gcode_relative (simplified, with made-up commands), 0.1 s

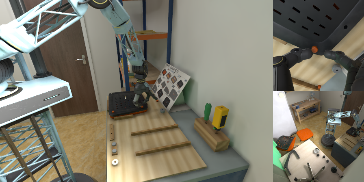R 262 663 75, 0 4 -100, 12 99 4, 27, tips 0 -27 158, 30 125 157, 0 24 160, -30 116 164. Base. Camera 798 -8 588, -60 68 -43, 77 64 -5

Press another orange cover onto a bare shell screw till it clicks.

G91 G1 X0.4 Y16.5 Z-1.6 A-0.2 B-0.1 C6.1 S27.6
